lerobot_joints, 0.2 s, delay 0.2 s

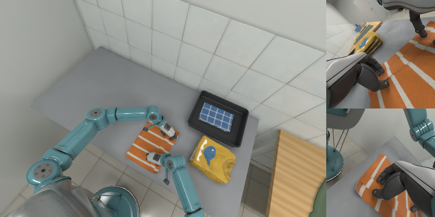R joints 95 13 -89 82 107 -62 -51, 479 60 796, 1 -2 -100, -39 92 -2, 26, tips 15 26 124, 21 66 125, 4 67 125. L joints 84 33 -69 73 93 -59 -36, 638 124 797, 2 -5 -100, -39 92 -6, 26, tips 15 -26 124, 21 -67 125, 4 -68 126. Torso joints 168. Base. Camera 383 -37 1692, 35 33 -88, 77 -63 7
{"right_j1.pos": 95.1, "right_j2.pos": 12.7, "right_j3.pos": -89.5, "right_j4.pos": 82.2, "right_j5.pos": 107.5, "right_j6.pos": -61.8, "right_j7.pos": -50.7, "right_grip.pos": 27, "right_thumb_x.pos": 14.8, "right_thumb_y.pos": 26.0, "right_thumb_z.pos": 124.5, "right_index_x.pos": 20.9, "right_index_y.pos": 66.2, "right_index_z.pos": 125.1, "right_middle_x.pos": 3.7, "right_middle_y.pos": 66.7, "right_middle_z.pos": 124.9, "left_j1.pos": 84.1, "left_j2.pos": 32.7, "left_j3.pos": -68.8, "left_j4.pos": 73.3, "left_j5.pos": 92.7, "left_j6.pos": -59.5, "left_j7.pos": -36.1, "left_grip.pos": 27, "left_thumb_x.pos": 15.4, "left_thumb_y.pos": -26.4, "left_thumb_z.pos": 124.4, "left_index_x.pos": 21.0, "left_index_y.pos": -67.2, "left_index_z.pos": 125.1, "left_middle_x.pos": 4.2, "left_middle_y.pos": -67.7, "left_middle_z.pos": 125.7, "t1.pos": 168.0, "forward.pos": 0.0, "left.pos": 0.0, "turn_left.pos": 0.0}

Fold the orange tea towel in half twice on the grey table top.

{"right_j1.pos": 95.0, "right_j2.pos": 12.6, "right_j3.pos": -89.7, "right_j4.pos": 82.0, "right_j5.pos": 107.3, "right_j6.pos": -61.9, "right_j7.pos": -50.8, "right_grip.pos": 17, "right_thumb_x.pos": 14.8, "right_thumb_y.pos": 32.0, "right_thumb_z.pos": 124.5, "right_index_x.pos": 20.9, "right_index_y.pos": 63.3, "right_index_z.pos": 125.0, "right_middle_x.pos": 3.7, "right_middle_y.pos": 62.7, "right_middle_z.pos": 124.9, "left_j1.pos": 84.0, "left_j2.pos": 32.6, "left_j3.pos": -68.8, "left_j4.pos": 73.2, "left_j5.pos": 92.7, "left_j6.pos": -59.4, "left_j7.pos": -36.3, "left_grip.pos": 17, "left_thumb_x.pos": 15.2, "left_thumb_y.pos": -31.4, "left_thumb_z.pos": 124.3, "left_index_x.pos": 21.0, "left_index_y.pos": -63.2, "left_index_z.pos": 125.1, "left_middle_x.pos": 4.2, "left_middle_y.pos": -61.7, "left_middle_z.pos": 125.7, "t1.pos": 167.6, "forward.pos": 0.0, "left.pos": -0.2, "turn_left.pos": 0.0}
